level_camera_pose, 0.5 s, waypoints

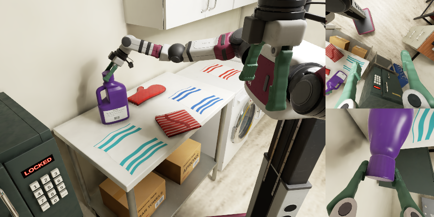R -301 454 1038, -64 74 -20, 29 0 -96, 55. L 172 186 356, 0 100 0, 8 0 -100, 100. Camera 727, -1 54 84, 100 2 0
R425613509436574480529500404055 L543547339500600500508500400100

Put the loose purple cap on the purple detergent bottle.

R425614510434574510485500401045
